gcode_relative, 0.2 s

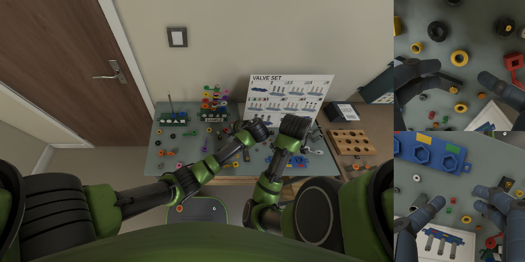R 383 -389 910, 0 0 -100, -38 93 0, 38, tips 0 -28 146, 12 27 147, -12 27 147. L 452 -207 835, 0 0 -100, 94 34 0, 44, tips 0 31 130, 12 -30 131, -12 -30 130. Base. Head 0 60. Camera 99 -2 1551, 50 0 -87, 0 -100 0

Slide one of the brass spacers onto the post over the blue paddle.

T1 G91 G1 X0.0 Y0.0 Z0.0 A0.0 B0.0 C0.0 S37.5
T2 G91 G1 X0.5 Y-0.3 Z-26.1 A0.0 B0.0 C0.0 S43.2
